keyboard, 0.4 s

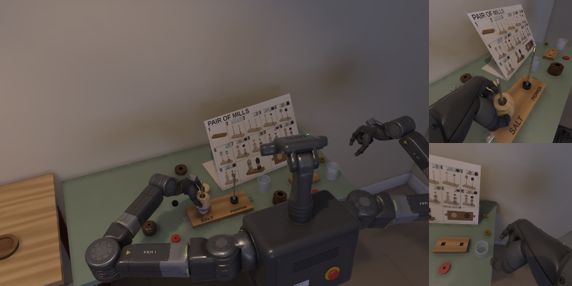R 535 987 1174, -39 92 -2, -6 0 100, 30, tips 14 15 124, 15 78 125, 6 43 74, -10 40 66, -21 39 59. L -70 1070 993, 48 88 -6, -13 0 -99, 32, tips 14 -16 124, 15 -80 125, 7 -45 62, -10 -43 56, -22 -42 51. Base. Camera 1164, -1 63 78, 100 2 0

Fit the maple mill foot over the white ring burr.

R> x1 L> d1 f10 x15
